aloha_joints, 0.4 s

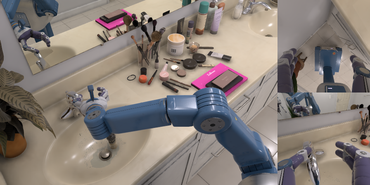R joints 148 -1 77 106 63 12, 682 -416 975, 36 -86 -36, -92 -39 0, 58, tips 0 -38 145, 12 37 146, -12 37 147. L joints 162 -15 71 14 -89 95, 533 108 964, 0 0 -100, 0 -100 0, 126, tips 0 75 145, 12 -74 147, -12 -74 147. Torso joints 428. Camera 441 197 1617, 6 -70 -71, -100 -7 -1
[2.828, -0.260, 1.241, 0.246, -1.560, 1.658, 1.00, 0.000, 0.075, 0.145, 0.012, -0.074, 0.147, -0.012, -0.074, 0.147, 2.578, -0.023, 1.337, 1.843, 1.093, 0.207, 0.46, 0.000, -0.038, 0.145, 0.012, 0.037, 0.146, -0.012, 0.037, 0.147, 0.428]

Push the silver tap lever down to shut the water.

[2.824, -0.260, 1.236, 0.246, -1.561, 1.659, 1.00, 0.000, 0.075, 0.145, 0.012, -0.074, 0.147, -0.012, -0.074, 0.147, 2.581, -0.035, 1.381, 1.839, 1.086, 0.247, 0.46, 0.000, -0.037, 0.146, 0.012, 0.036, 0.147, -0.012, 0.037, 0.147, 0.428]
